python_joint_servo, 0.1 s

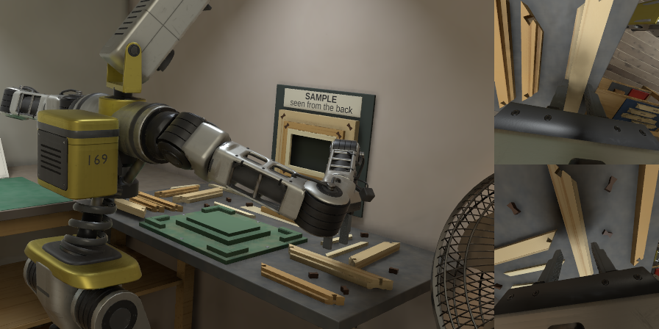R joints 44 64 -39 108 75 -103 122, 405 -347 933, 0 0 -100, -100 -3 0, 54. L joints 88 100 -104 139 -102 80 -45, 246 349 902, 0 0 -100, -100 -8 0, 31. Torso joints 416. Base. Camera -638 -1091 1339, 69 70 -19, 72 -69 7
right.servo_j([0.773, 1.124, -0.674, 1.884, 1.308, -1.806, 2.124])
right.gripper.move(0.054)
left.servo_j([1.537, 1.740, -1.808, 2.434, -1.772, 1.390, -0.781])
left.gripper.move(0.031)
torso.move(0.416)
base.move(0.000, 0.000, 0.000)

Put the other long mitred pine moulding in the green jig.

right.servo_j([0.773, 1.123, -0.674, 1.883, 1.308, -1.806, 2.123])
left.servo_j([1.584, 1.692, -1.725, 2.464, -1.679, 1.483, -0.715])
left.gripper.move(0.000)
